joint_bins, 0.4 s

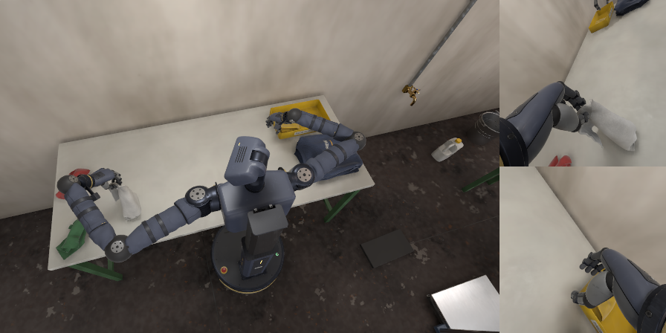R joints 107 75 -102 127 79 -59 31, 468 -251 1004, 0 0 -100, 90 43 0, 49, tips 15 15 124, 21 79 125, 4 79 125, -13 79 121, -28 82 109. L joints 76 116 -66 89 134 -89 -70, 279 579 1077, 3 -5 -100, -66 75 -6, 3, tips 15 -42 122, 21 -59 125, 4 -59 125, -13 -54 122, -28 -56 109. Torso joints 661. Base. Camera -368 184 2170, 47 -18 -87, -28 -96 5

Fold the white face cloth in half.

128 128 128 128 128 128 128 131 128 128 128 128 128 128 128 128 128 128 128 128 128 128 128 121 112 158 142 119 142 179 2 128 128 128 128 128 128 128 128 128 128 128 128 128 128 128 128 128 128 128
